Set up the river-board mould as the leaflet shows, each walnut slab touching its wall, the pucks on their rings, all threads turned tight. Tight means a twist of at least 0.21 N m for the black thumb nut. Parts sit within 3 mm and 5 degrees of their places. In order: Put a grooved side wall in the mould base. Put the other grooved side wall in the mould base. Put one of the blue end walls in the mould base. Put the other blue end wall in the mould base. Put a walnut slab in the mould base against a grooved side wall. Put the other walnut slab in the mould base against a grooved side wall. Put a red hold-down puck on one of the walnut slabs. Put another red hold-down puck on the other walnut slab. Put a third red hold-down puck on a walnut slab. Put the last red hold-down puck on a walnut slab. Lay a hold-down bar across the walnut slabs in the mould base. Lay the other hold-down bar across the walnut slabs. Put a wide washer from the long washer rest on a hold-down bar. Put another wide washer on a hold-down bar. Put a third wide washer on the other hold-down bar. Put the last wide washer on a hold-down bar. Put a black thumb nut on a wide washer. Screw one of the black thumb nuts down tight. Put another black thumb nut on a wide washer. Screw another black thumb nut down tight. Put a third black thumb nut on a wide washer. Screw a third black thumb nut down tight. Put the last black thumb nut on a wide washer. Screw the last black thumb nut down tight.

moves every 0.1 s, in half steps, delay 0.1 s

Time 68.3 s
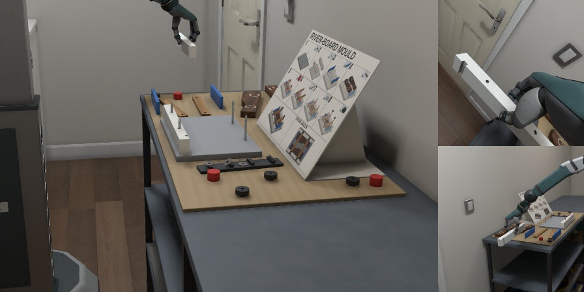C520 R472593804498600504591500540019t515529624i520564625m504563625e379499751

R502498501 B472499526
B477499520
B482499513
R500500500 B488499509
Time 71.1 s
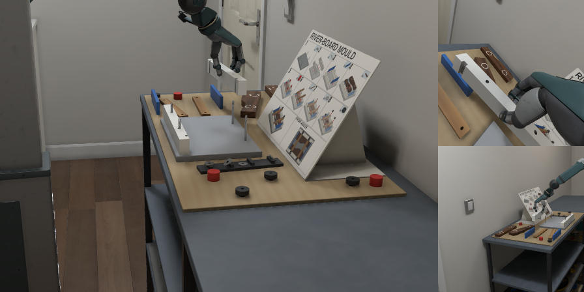C520 R509594684498600504590500543019t515529624i520564625m504563625e419499625

B450501496
B457501497
B464501498
B471500499
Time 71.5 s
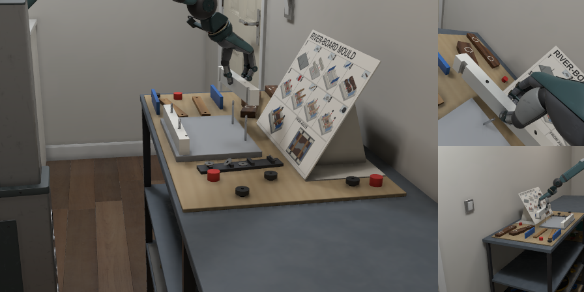C520 R517594657498600504591500541019t515529624i520564625m504563625e425499604

Rt503512497i500492498 B478500500
B486500500
hold
hold
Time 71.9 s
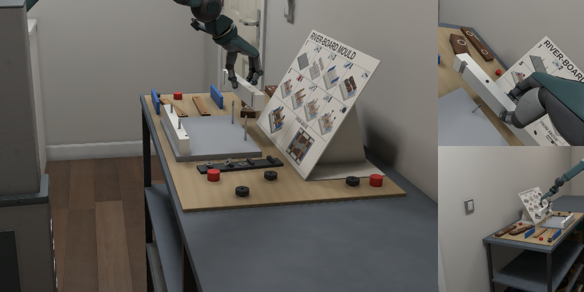C520 R520594648498600504591500541019t516529624i521565625m504563625e427499594

hold
hold
hold
Rt501511498m500496499
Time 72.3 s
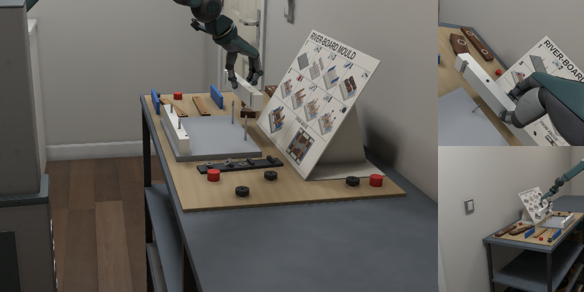C520 R520594648498600504591500541019t516529624i521565625m504562625e427499594

hold
hold
hold
hold
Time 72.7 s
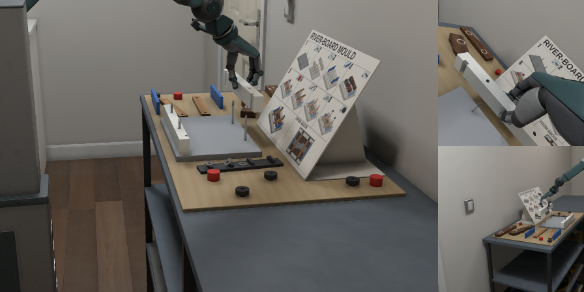C520 R520594648498600504591500541020t516529625i521564625m504562625e427499594

R494502481498502499500t501512497
R490508463
R492516463498502499500
R495522477
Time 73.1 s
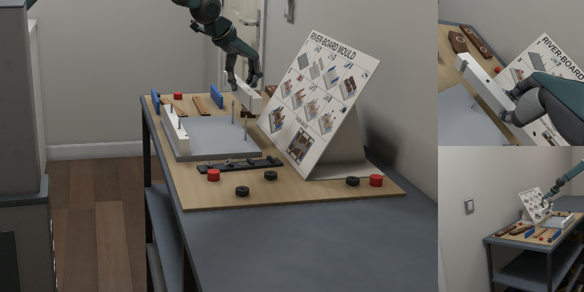C520 R519594645498600504591500540020t516529625i521564625m504562625e426498593

R497518490499502502500
hold
hold
hold
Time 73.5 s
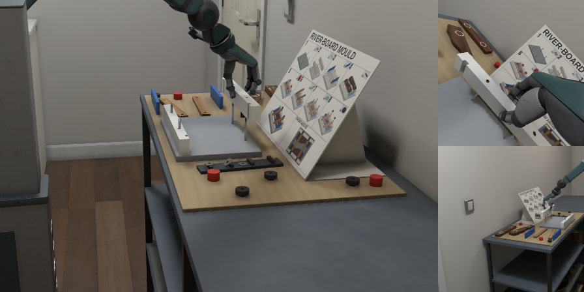C520 R518598641498600503592501539020t516529625i521564625m504562625e427498592

R502500501
R502502501500502500500
R500508500
R498512499
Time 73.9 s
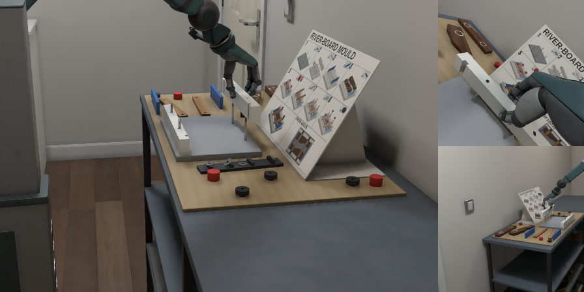C520 R518598641498600503592501539020t516529625i521564625m504562625e427499592

R498518499500500500500
R500518500
R500520500
R500518500
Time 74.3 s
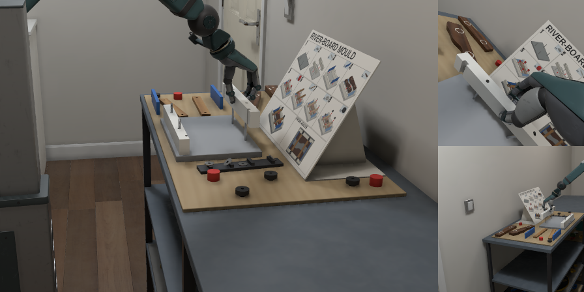C520 R518602641498600504592501539020t516529625i521564625m504562625e428500593

R498512499
Rt500512497
hold
hold
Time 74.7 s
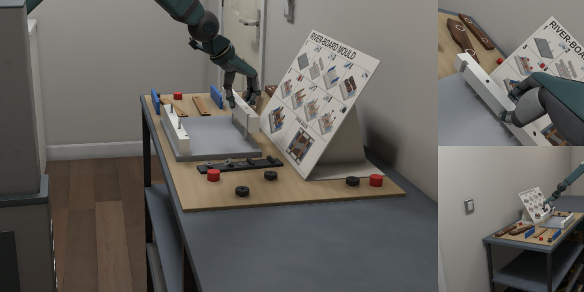C520 R518605641498600504592501539020t516529625i521564625m504562625e429501593

hold
R500510500
R500524500
R502532501
R502532501
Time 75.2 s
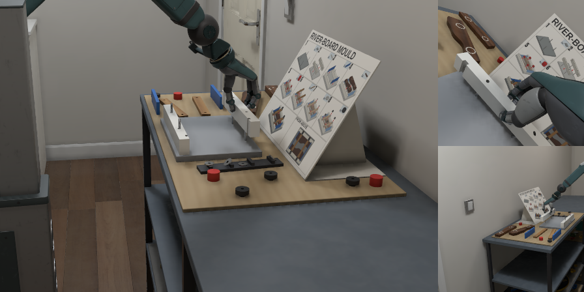C520 R518608641498600504592501539020t515529625i521564625m504562625e430502594

R500528500
R500526500
R502522501
R502516501
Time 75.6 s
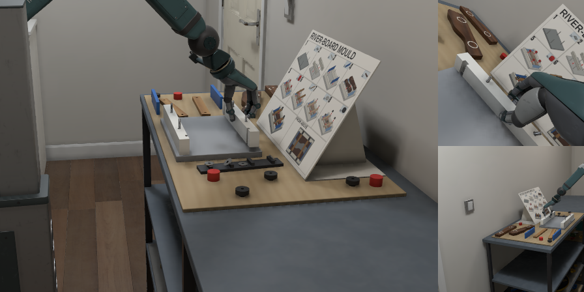C520 R518614641498600504592501539020t515529625i521564625m504562625e433505595

R500510500
hold
hold
R500498500
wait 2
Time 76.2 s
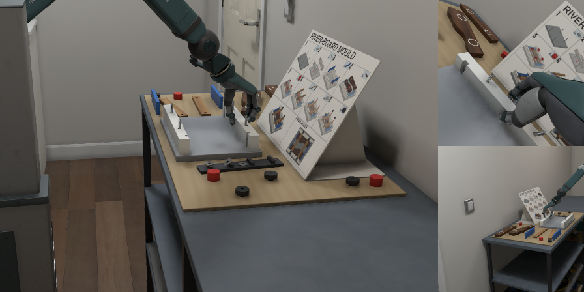C520 R519616641498600504592501538020t515528625i521565625m504562625e434506595

hold
R500500500t500511497i500494498m500497499
Rt500505499i500497500m500499500
Rt500499500i500501500m500501500
Rt500497500i500503500m500503500
Rt500495500i500505500m500505500
Rt500495500i500506500m500507500
Rt500497500i500503500
R499500502
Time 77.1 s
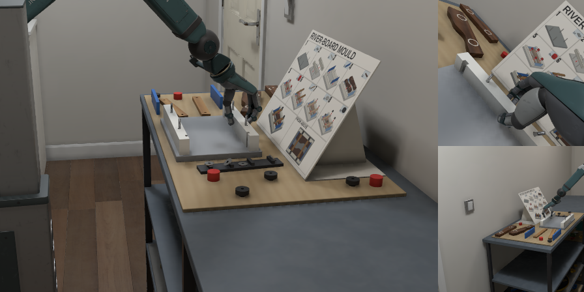C520 R519616641498600504592501539030t515524625i521569625m504567625e434506595

Rt500501499
hold
R500500500
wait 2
R500486500
R500468500
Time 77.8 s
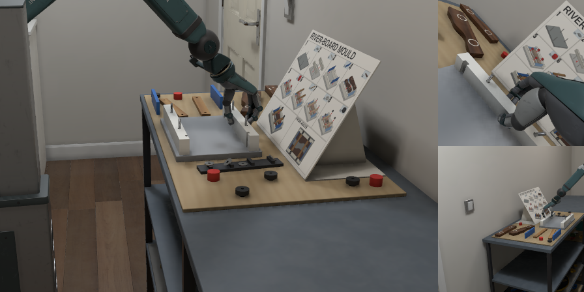C520 R519616641498600504592501539032t516524624i521570625m504570625e434506596

R500452500
R500446500
R500448500
R500454500
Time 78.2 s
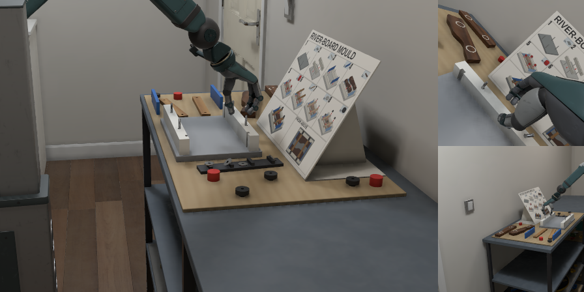C520 R519608641498600504592501539032t516524624i521570625m504570625e431502594

R500470500
hold
hold
hold
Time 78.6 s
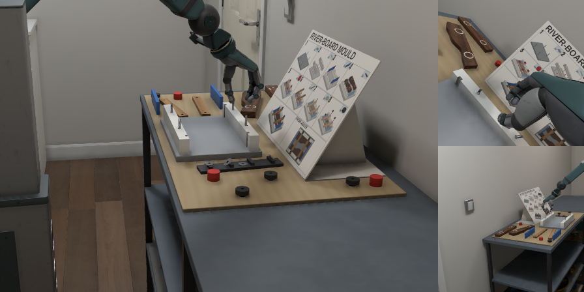C520 R519601641498600504592501539032t516524624i521570625m504570625e428500593

R485500524506502502500t500504500i500496500m500495500
R472500549509504503500
R458500572513506505500i500496500m500496500
R447500583517506506500t500501500i500499500m500499500
